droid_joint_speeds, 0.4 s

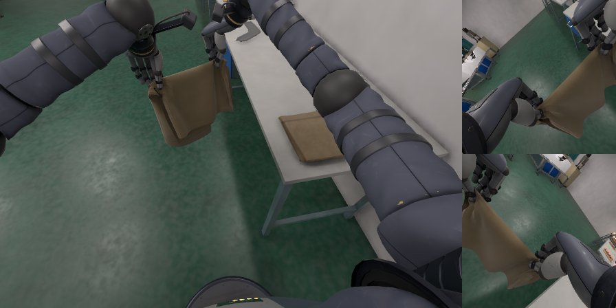R joints 83 13 -48 47 66 -76 -17, 736 -96 1139, 2 1 -100, 74 67 2, 0, tips 24 35 124, 21 52 126, 4 46 125, -13 47 122, -28 49 109. L joints 88 20 -73 84 49 -93 68, 651 74 1142, 3 0 -100, -98 -21 -3, 1, tips 12 -34 124, 21 -49 125, 3 -50 127, -13 -48 123, -27 -49 110. Torso joints 749. Base. Head -12 52. Camera 122 -16 1454, 60 -13 -79, -21 -98 0

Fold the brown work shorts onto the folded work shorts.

[-0.02, 0.04, 0.01, 0.08, 0.00, -0.02, 0.03, 1.00, 0.000, 0.000, 0.000, 0.000, 0.000, 0.000, 0.000, 0.000, 0.000, 0.000, 0.000, 0.000, 0.000, 0.000, 0.000, 0.01, 0.00, 0.00, 0.03, 0.00, -0.02, 0.02, 1.00, 0.000, 0.000, 0.000, 0.000, 0.000, 0.000, 0.000, 0.000, 0.000, 0.000, 0.000, 0.000, 0.000, 0.000, 0.000, 0.000, -0.008, 0.000, -0.068, 0.00, 0.00]
